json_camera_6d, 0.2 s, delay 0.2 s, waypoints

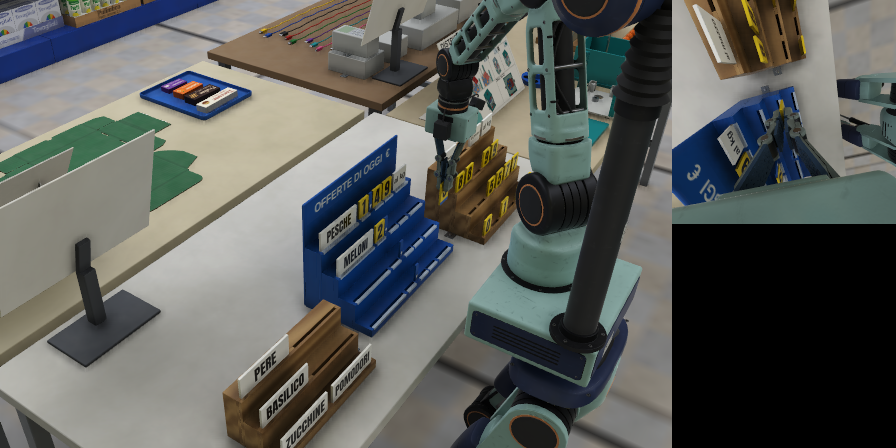R 243 -96 1636, 0 82 58, 82 33 -46, 4. Base. Camera 1049, 1 -82 -57
{"arm": {"position": [0.243, -0.096, 1.636], "rotation": [0.571, -0.473, 0.671, 0.821, 0.332, -0.464], "gripper": 0.004}, "base": [0.000, 0.000, 0.000]}

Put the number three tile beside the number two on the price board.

{"arm": {"position": [0.136, -0.069, 1.582], "rotation": [0.565, -0.473, 0.676, 0.825, 0.331, -0.458], "gripper": 0.001}, "base": [0.000, 0.000, 0.000]}
